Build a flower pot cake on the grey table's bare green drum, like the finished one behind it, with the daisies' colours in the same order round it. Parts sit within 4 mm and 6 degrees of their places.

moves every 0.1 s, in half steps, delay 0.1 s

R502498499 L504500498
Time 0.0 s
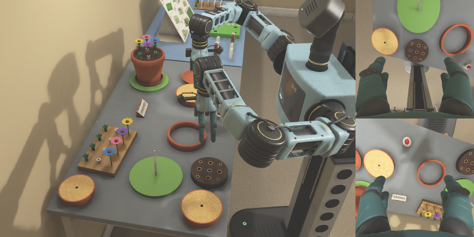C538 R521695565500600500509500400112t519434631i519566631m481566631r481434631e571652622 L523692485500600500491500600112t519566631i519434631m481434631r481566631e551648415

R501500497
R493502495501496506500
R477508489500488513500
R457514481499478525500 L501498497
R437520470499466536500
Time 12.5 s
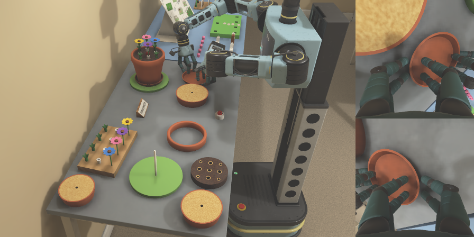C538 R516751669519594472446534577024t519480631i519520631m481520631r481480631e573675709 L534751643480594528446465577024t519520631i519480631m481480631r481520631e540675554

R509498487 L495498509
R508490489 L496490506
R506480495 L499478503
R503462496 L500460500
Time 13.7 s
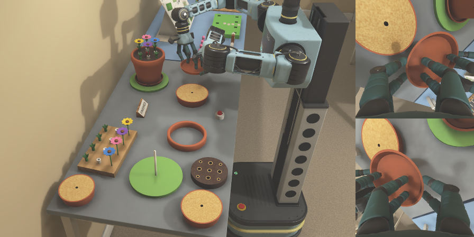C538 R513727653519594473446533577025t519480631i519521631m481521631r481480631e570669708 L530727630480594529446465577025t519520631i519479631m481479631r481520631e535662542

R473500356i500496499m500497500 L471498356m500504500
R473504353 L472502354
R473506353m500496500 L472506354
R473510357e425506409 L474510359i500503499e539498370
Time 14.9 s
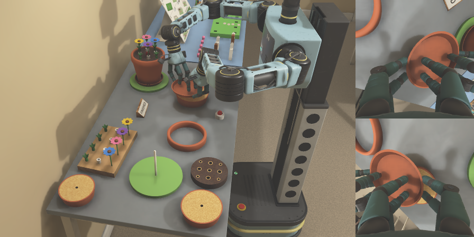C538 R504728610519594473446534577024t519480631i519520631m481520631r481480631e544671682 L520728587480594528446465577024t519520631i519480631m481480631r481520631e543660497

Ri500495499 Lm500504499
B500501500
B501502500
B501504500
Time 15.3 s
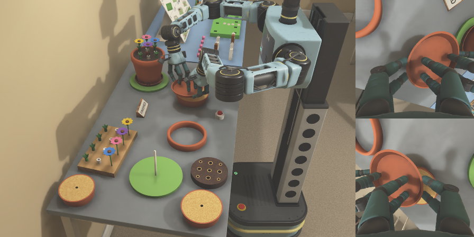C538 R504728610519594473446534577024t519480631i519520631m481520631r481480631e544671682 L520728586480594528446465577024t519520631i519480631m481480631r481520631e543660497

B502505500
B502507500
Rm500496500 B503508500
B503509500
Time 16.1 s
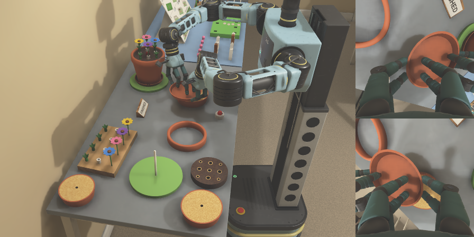C538 R501728603519594473446534577023t519480631i519520631m481520631r481480631e542671676 L518728580480594528446465577024t519520631i519480631m481479631r481520631e540660491

B503510500
B503509500
Li500504499 B502508500
Lm500505499 B502507500
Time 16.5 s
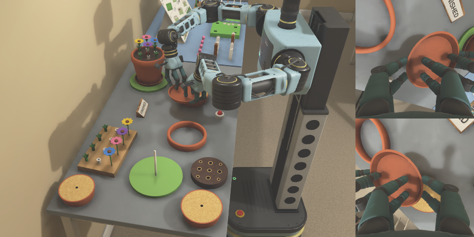C538 R500728599519594473446533577023t519480631i519520631m481520631r481480631e541671672 L516728576480594528446465577024t519520631i519480632m481479631r481520631e539660487

Ri500497500 B502505500
B502504500
hold
Ri500496499 B500502500
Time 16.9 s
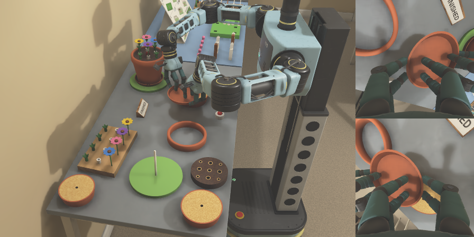C538 R499728597519594473446534577024t519480631i519520632m481520631r481480631e540671669 L516728574480594528446465577024t519520631i519480631m481480631r481520631e538660484

hold
Li500504498 B501502500
B501503500
Lm500504498 B501505500
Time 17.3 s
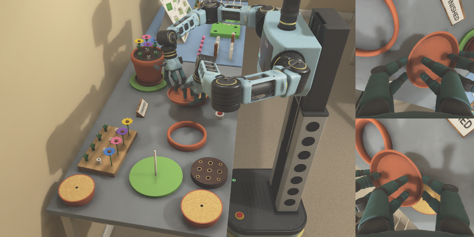C538 R499728596519594472446534577024t519480631i519520632m481520631r481480631e540671669 L516728573480594528446465577024t519520631i519480631m481480631r481520631e538660484

B502506500
B503507500
Ri500496498 B503508500
B503509500
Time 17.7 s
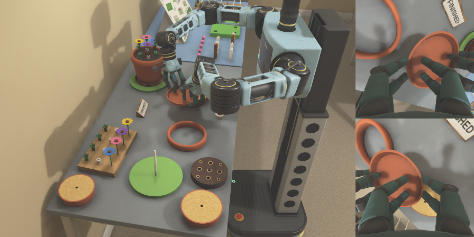C538 R499728594519594472446534577024t519480631i519520631m481520631r481480631e539671666 L515728571480594528446465577023t519520631i519480630m481480631r481520631e537660481

Li500503500 B503509500
Lm500503500 B503510500
Rm500496499 B503510500
Li500503500 B503509500
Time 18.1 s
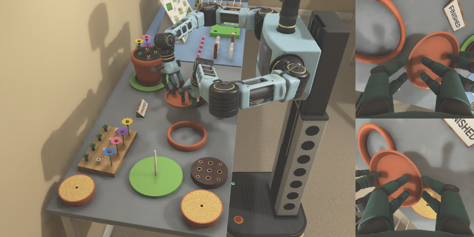C538 R497728589519594472446534577024t519480631i519520631m481520631r481480631e538671662 L513728566480594528446465577024t519520631i519480631m481480631r481520631e536660477

B503509500
B502508500
Ri500497500 Li500503499 B502507500
B502506500
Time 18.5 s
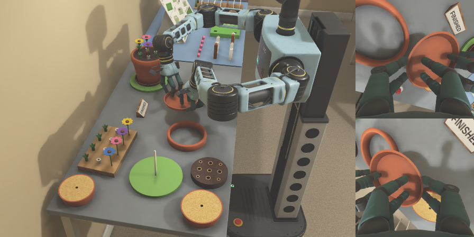C538 R496728585519594473446534577024t519480631i519520631m481520631r481480631e536671658 L512728562480594528446465577024t519520631i519480631m481479631r481520631e535660473

B502505500
Lm500505499 B501504500
hold
hold
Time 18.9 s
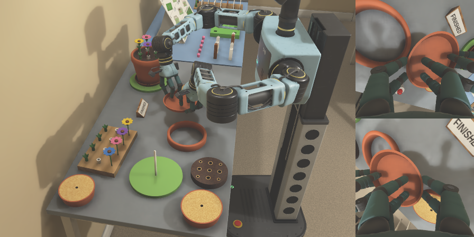C538 R495728584519594473446534577024t519480631i519520631m481520631r481480631e536671656 L511728560480594528446465577024t519520631i519480631m481480631r481520631e534660471

B501501500
B501503500
Lm500504499 B501504500
B502505500
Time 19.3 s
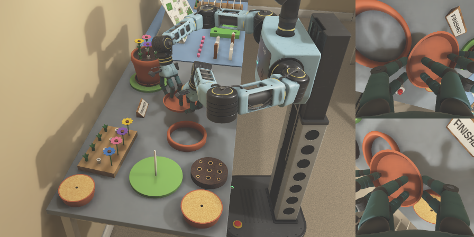C538 R495728583519594472446534577024t519480631i519520631m481520631r481480631e536671655 L511728560480594528446466577024t519520631i519480631m481480631r481520631e534660470

B503507500
B503508500
B502509500
Ri500496499 B502509501
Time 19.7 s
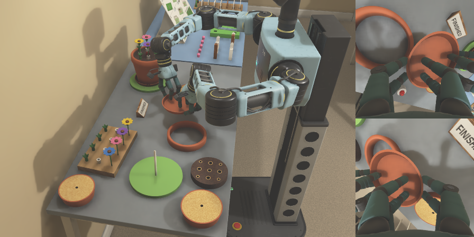C538 R494728580519594472446534577024t519480631i519520631m481520631r481480631e534671652 L510728556480594528446465577024t519520631i519480631m481480631r481520631e533660468

B503510500
B504510500
Rm500497499 B503510500
B503509500
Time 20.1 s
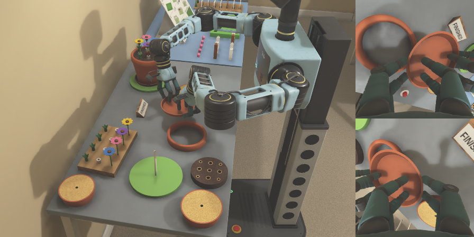C538 R493728576519594472446534577024t519480631i519520631m481520631r481480631e533671648 L509728553480594528446465577024t519520631i519480631m481480631r481520631e531660463

B503508500
B502507500
B502507500
B502506500
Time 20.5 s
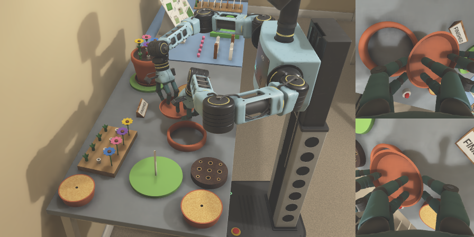C538 R491728572519594473446534577024t519480631i519520631m481520631r481480631e532671645 L508728549480594528446465577024t519520631i519480631m481480631r481520631e530660460

B501504500
B501502500
hold
B500501500
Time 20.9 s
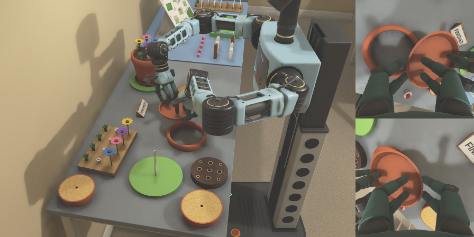C538 R491728570519594473446533577024t519480631i519520631m481520631r481480631e531671643 L507728547480594528446465577024t519520631i519480631m481480631r481520631e530660458

B500502500
B501504500
Rm500496500 B502505500
B502506500
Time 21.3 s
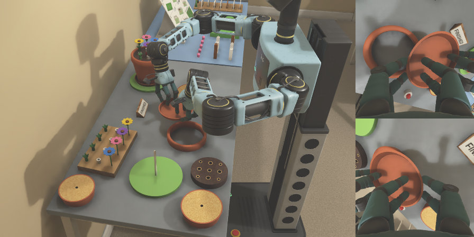C538 R491728570519594472446534577024t519480631i519520631m481520631r481480631e531671642 L507728546480594528446465577024t519520631i519480631m481480631r481520631e530660457

Lm500504498 B502508500
Rm500496499 Li500503499 B503509500
B503509500
B503509500
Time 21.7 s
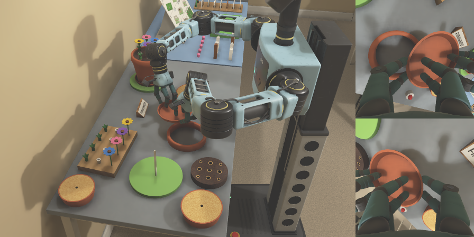C538 R489728566519594473446534577024t519480631i519520631m481520632r481480631e530671638 L506728543480594528446465577024t519520631i519480631m481480631r481520631e528660454

B503510500
Lm500503499 B503510500
B503509500
Lm500504500 B503508500
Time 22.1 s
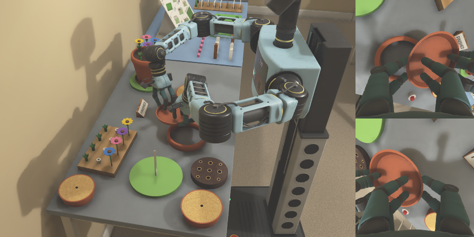C538 R488728562519594473446534577024t519480631i519520631m481520631r481480631e529671634 L504728538480594528446465577024t519520631i519480631m481480630r481520631e527660449

Lm500504500 B503508501
Ri500496498 B502507500
B502506500
Rm500497498 B501505500
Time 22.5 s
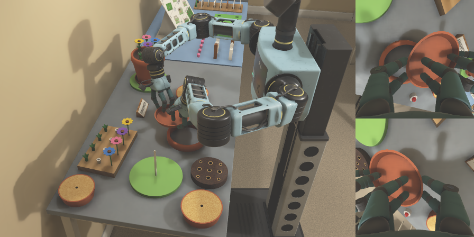C538 R487728558519594473446534577023t519480631i519520631m481520631r481480631e527671631 L503728535480594528446465577024t519520631i519480631m481480631r481520631e526660446

B501503500
Ri500497499
Ri500497500m500497499 B501501500
B501504500
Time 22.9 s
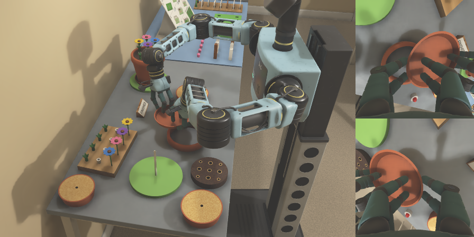C538 R487728557519594473446534577023t519480631i519520630m481520630r481480631e527671629 L503728534480594528446465577024t519520631i519480631m481480631r481520631e526660445

B502506500
Rm500497500 B502507500
B502506500
hold
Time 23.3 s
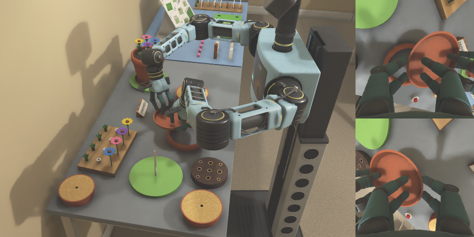C538 R486728554519594473446534577024t519480631i519520631m481520631r481480631e526671627 L502728531480594528446465577024t519520631i519480631m481480631r481520631e525660442

Li500503500
hold
hold
hold
